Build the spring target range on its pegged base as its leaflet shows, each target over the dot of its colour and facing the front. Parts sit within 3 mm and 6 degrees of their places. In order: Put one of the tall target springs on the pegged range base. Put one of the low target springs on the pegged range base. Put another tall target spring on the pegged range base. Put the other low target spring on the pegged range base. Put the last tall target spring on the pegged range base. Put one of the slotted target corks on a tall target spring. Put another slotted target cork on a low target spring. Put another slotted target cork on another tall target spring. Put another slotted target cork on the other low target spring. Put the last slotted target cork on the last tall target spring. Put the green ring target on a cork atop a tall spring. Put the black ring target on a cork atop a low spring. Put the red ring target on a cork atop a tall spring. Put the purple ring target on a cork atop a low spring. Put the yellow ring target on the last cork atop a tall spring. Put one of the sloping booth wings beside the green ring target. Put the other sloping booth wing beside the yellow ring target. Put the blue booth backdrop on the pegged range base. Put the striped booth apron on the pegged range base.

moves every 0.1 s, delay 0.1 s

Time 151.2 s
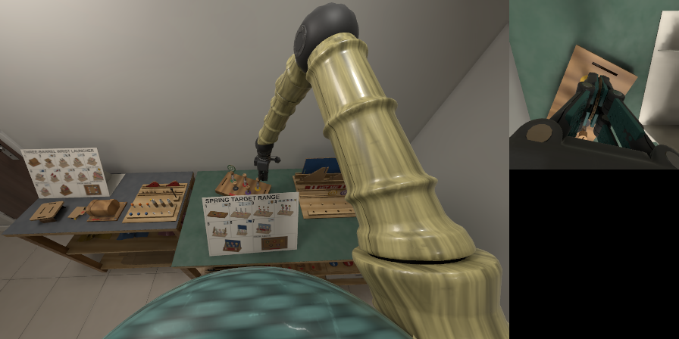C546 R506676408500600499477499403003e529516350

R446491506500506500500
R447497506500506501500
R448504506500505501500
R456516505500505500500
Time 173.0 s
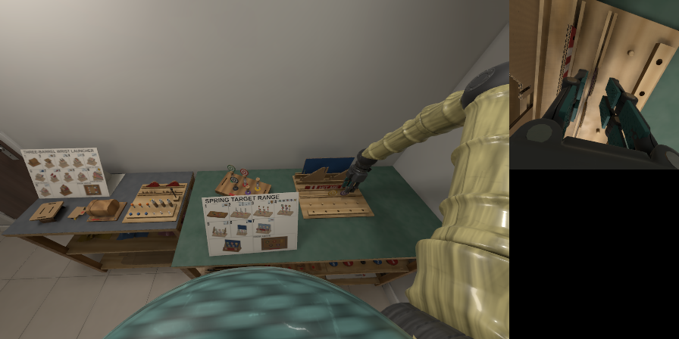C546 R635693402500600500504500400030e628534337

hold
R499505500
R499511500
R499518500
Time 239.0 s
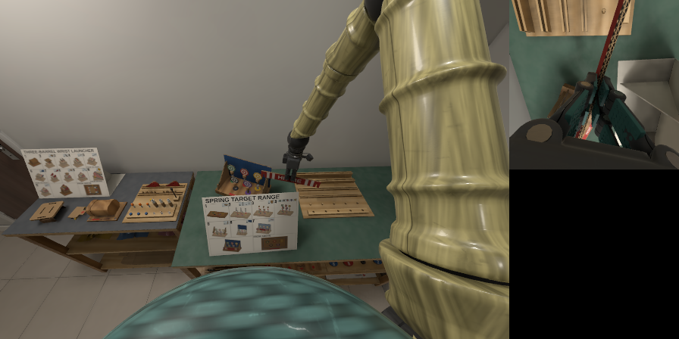C546 R539660393501600499473500404005e551495340

R448503503501503501500e466505502
R448502504501503501500e464506500
R447502503500504501500
R447502503500505500500
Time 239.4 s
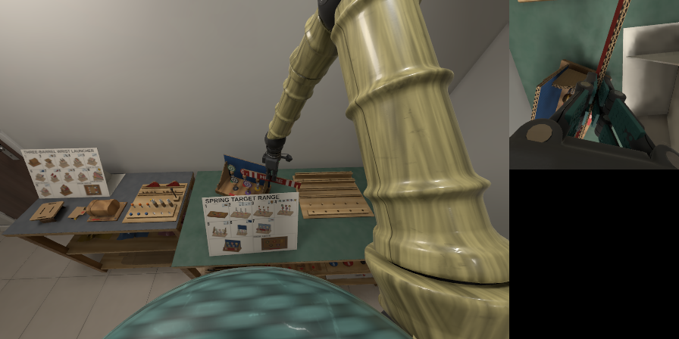C546 R516661394500600500468500405005e534498340

R447502503500504500500
R448503503
R448504503e470511498
R450509504
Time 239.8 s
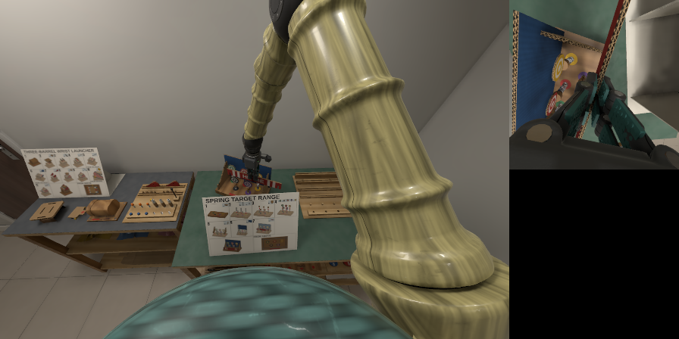C546 R493663396501600499465500407005e518503338

R458521506
R467534507
R480541508
R492541507
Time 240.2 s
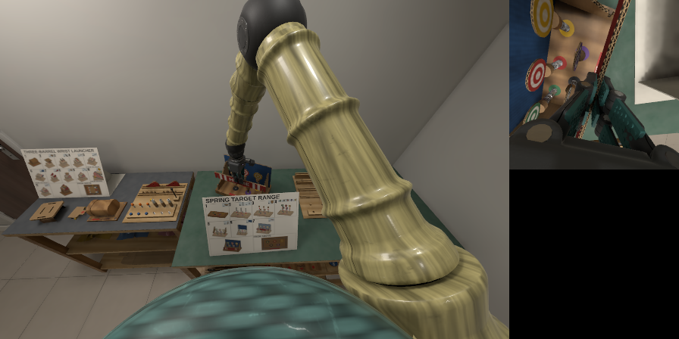C546 R478676398501600499465499406005e506516342

R499531505
R500520503
R501509501
hold
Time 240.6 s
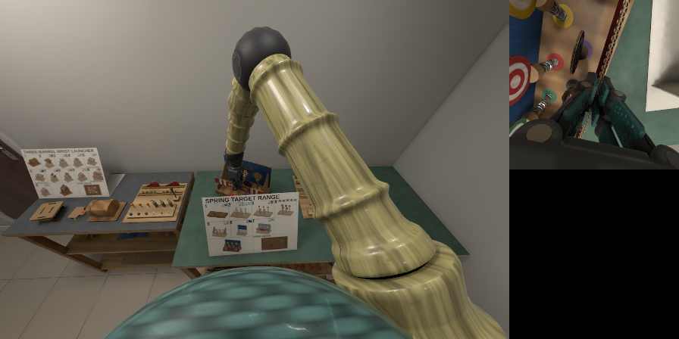C546 R477686400500600499465500407005e504524346

hold
hold
hold
R500501500
R500503500499502501500
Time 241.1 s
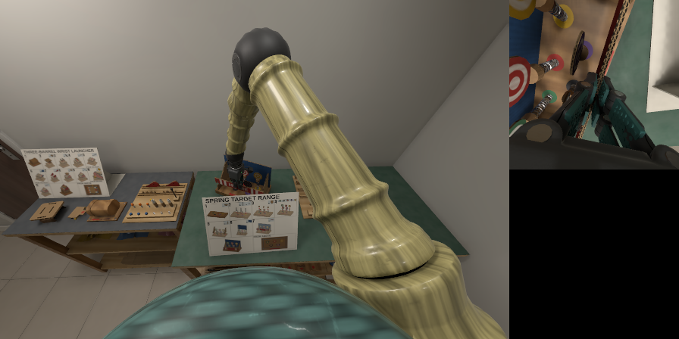C546 R477686400500600500465500406005e504524346

R500504500e505505505
R500505500500501500500e503504503
R500505499e500504502
R500505499e500504502
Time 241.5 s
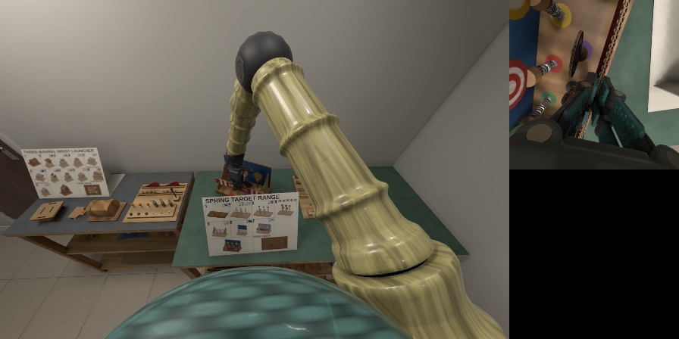C546 R477688400500600499463499407005e505526347

R500505500e499505502
R500506500e499505502
R500506500e499505502
R500506500e499504501
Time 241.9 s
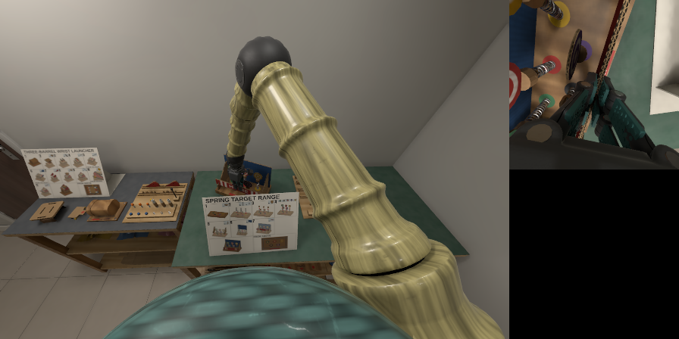C546 R477690400500600499463499407005e505529348

R500505499e499504501
R500505499e499504501
R500505500e499504501
R500505500
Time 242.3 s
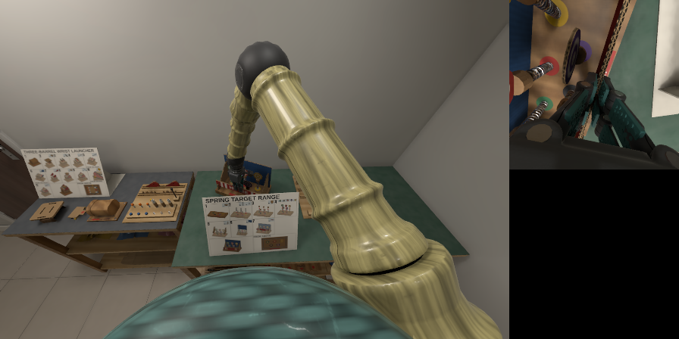C546 R477693400500600499463499407005e505530349

R500505500
R499506500
R500506500
R500506500
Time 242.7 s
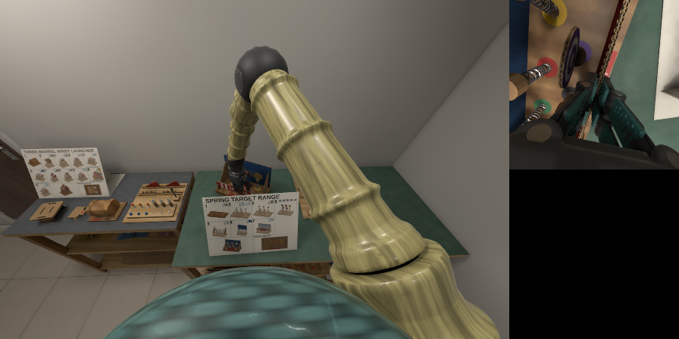C546 R477695400500600499463499407005e504533349

R500505500
R500505500
R500505500
R500505499
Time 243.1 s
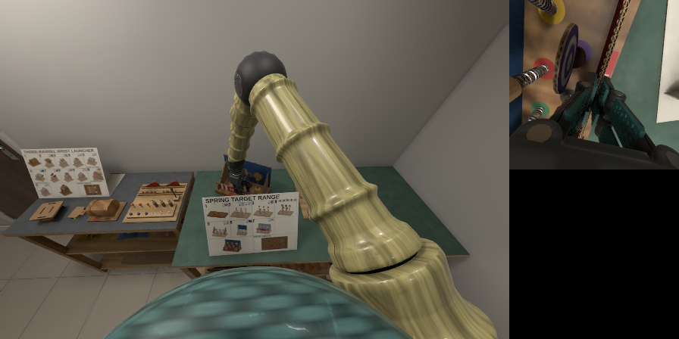C546 R477698400500600499462499407005e504535350

R500504499
hold
hold
hold
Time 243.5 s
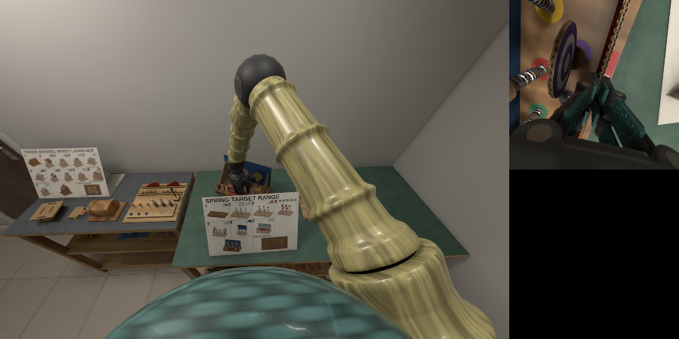C546 R477699400500600499463499407005e504535350

R500501500
hold
hold
R500500500
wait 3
R500500500500500500510
R500500500500500500509
hold
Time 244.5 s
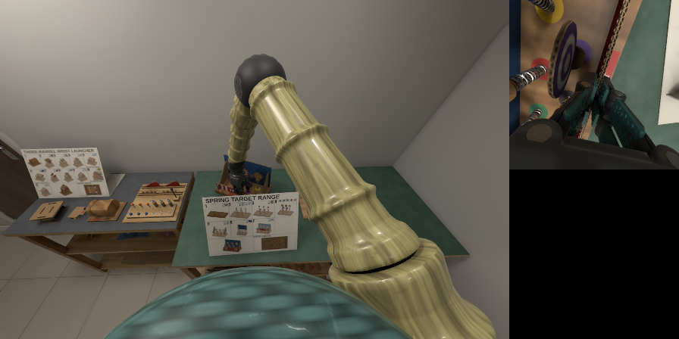C546 R477699400500600499463499407015e504535350

hold
hold
hold
R500491499
R500481499
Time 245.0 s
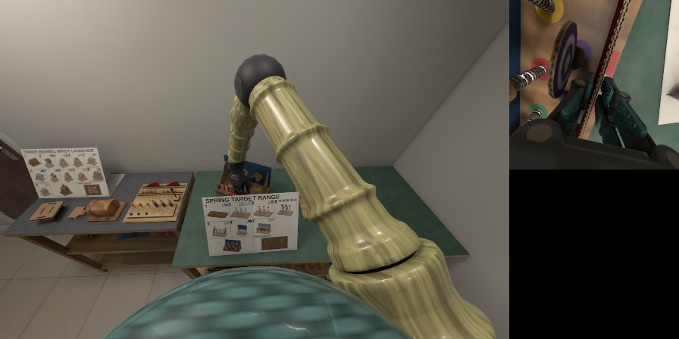C546 R477698400500600499463499407015e504534350

R499470498
R497464496
R494459494
R490456491e501465482
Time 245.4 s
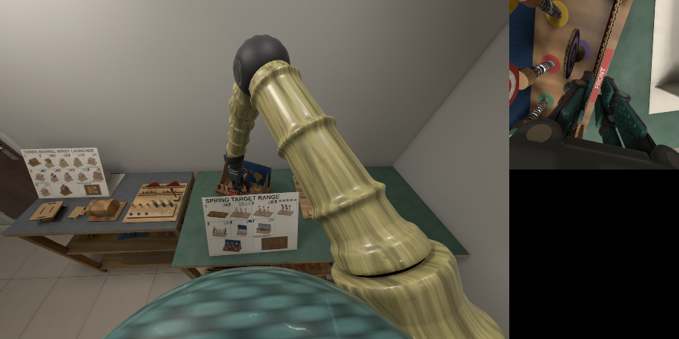C546 R476685399500600499463499407015e504521344

R486452489e501463479
R483451490499500500540e502465479
R481453491499500500540e508470484
R482458494499500500540e512474488
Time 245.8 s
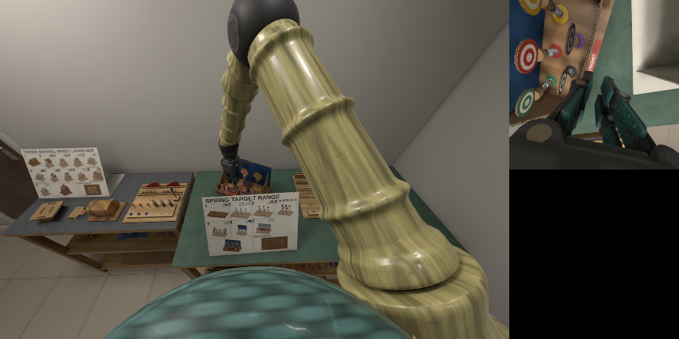C546 R470664395500600499463499407023e506506335

R486469497499500500540e507482490
R491480499499500500540e503490493
R495491499499500500540
R499498500500500500520
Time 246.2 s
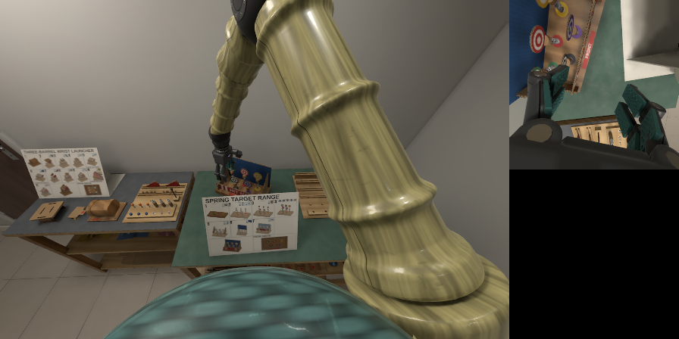C546 R465652393500600499463499407105e507500332

R500500500
R500500500
hold
hold
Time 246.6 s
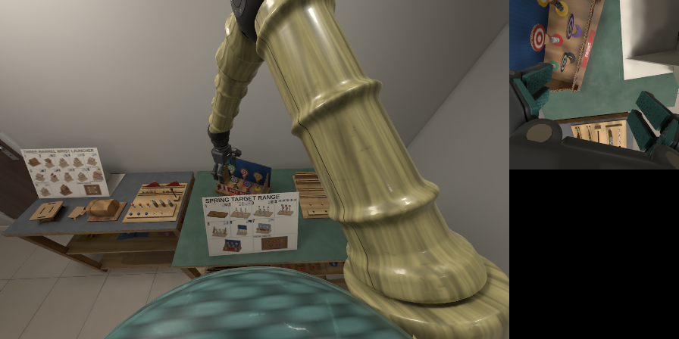C546 R465652393500600499463499407112e507500332

hold
hold
hold
hold
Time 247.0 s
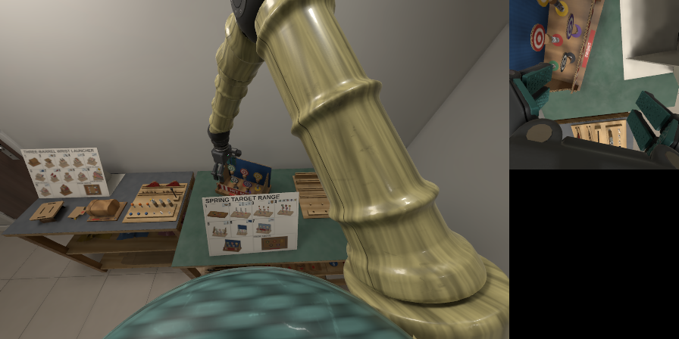C546 R465652393500600499463499407112e507500332

hold
hold
hold
hold
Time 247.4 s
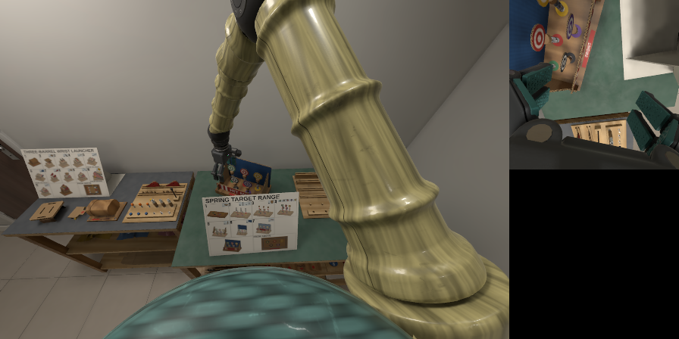C546 R465652393500600499463499407112e507500332

done
